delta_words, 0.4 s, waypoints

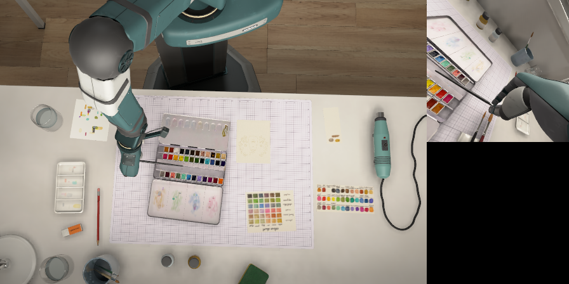R -231 1190 170, -11 97 23, -22 20 -95, 0, tips 15 38 124, 16 54 126, 6 44 73. Camera 2021, 0 98 19, 100 0 0

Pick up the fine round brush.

R down 12 tipnear 1 cw 1t500502500i501498500m500500501
